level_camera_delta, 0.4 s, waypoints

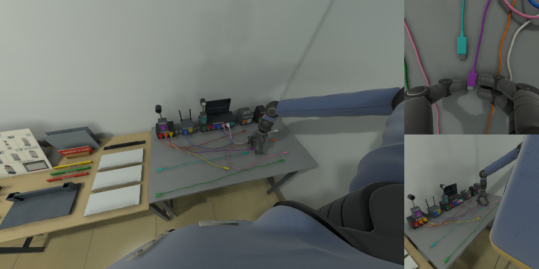R 375 828 551, 1 100 0, -21 1 98, 22, tips 0 -23 158, 15 21 160, -15 21 160. Base. Head -12 50. Camera 1616, 0 77 64, 100 0 0

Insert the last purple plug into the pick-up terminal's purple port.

R493486498500500500501t500499500i500500499m500500500 B500500500
